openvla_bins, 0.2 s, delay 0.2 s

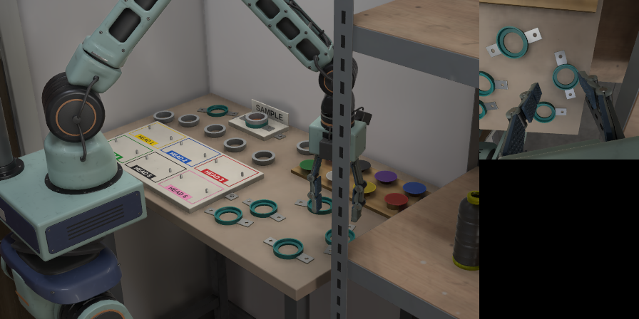R 192 93 1534, 4 88 47, 87 19 -45, 71. Base. Camera 876, -5 -88 -47

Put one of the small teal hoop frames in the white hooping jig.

128 131 129 128 127 128 132 128 128 128
